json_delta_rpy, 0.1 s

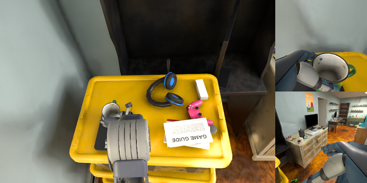R 507 -23 1404, -10 76 -65, 99 16 3, 81, tips 13 -10 103, 18 89 104, 3 90 105, -11 90 102. L 30 714 1124, -17 77 -61, 98 22 0, 72, tips 12 2 105, 17 -83 105, 3 -82 105, -10 -77 102. Camera 274 219 1963, -12 60 -79, 99 4 -12

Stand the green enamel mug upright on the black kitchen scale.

{"right": {"position": {"x": 0.1, "y": -0.4, "z": 0.0}}, "left": {"position": {"x": 0.8, "y": -8.5, "z": -2.3}, "rotation": {"roll": 0.0, "pitch": 0.0, "yaw": 0.6}, "grip": 0.71}}
